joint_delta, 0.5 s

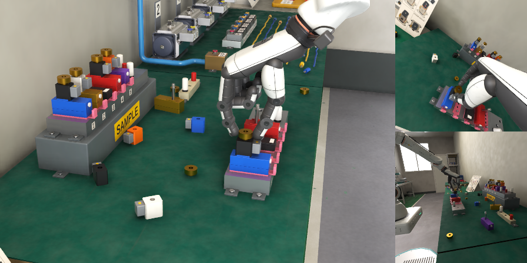R joints -39 -5 124 -51 42 55, 498 273 120, 2 1 -100, 100 2 2, 11, tips 21 44 177, 22 91 178, 9 63 98, -14 59 88, -31 58 80. Torso joints 396. Base. Camera 350 1157 517, 24 -88 -41, -96 -27 2

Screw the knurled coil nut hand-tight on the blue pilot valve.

R500501499501501499491t481507499i519493499m500500499r500500500l500500500 B500500500
